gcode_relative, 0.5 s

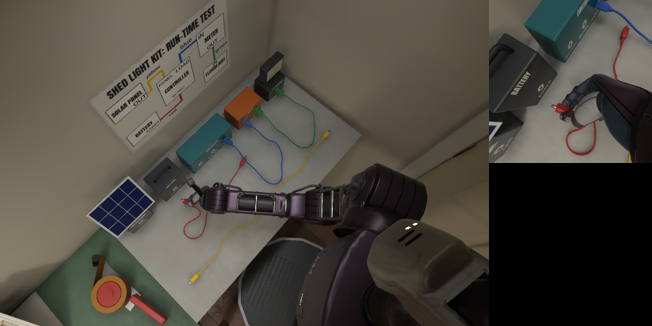R 476 -97 59, 58 51 -64, -5 -76 -65, 9, tips 12 26 105, 19 47 106, 5 49 104, -9 36 47, -18 35 43. Base. Camera 227 45 1075, 14 -30 -94, -91 -41 0

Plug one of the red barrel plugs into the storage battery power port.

G91 G1 X15.4 Y-7.6 Z-9.9 A6.2 B5.3 C-5.6 S0.0
M100 (thumb) 0.0 -1.0 0.0
M100 (index) 0.9 1.0 0.0
